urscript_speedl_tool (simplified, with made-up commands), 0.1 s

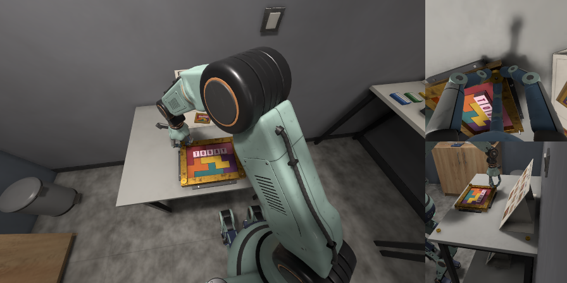R -149 608 369, -1 100 0, 66 1 75, 19, tips 0 -17 145, 17 6 146, -12 10 145. Base. Camera 656, 0 85 53, 100 0 0

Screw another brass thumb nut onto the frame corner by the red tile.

speedl(in_tool([0.000, 0.000, 0.000, 0.00, 0.00, 0.00]), a=5)
rq_move(228)
set_thumb([0.000, -0.030, 0.029])
set_index([0.028, 0.006, 0.030])
set_middle([-0.019, 0.026, 0.032])
set_base([0.000, 0.000, 0.00])
